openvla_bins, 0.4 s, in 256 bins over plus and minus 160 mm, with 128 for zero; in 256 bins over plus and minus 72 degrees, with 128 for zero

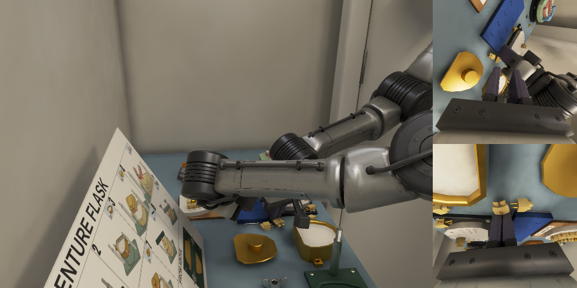R 129 154 847, -14 74 65, -90 18 -40, 1. L 62 110 744, 46 32 83, 48 -87 8, 20. Base. Camera 501, -1 -92 -39

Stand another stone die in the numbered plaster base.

128 115 124 127 128 129 0 130 127 129 128 127 128 54 128 128 128
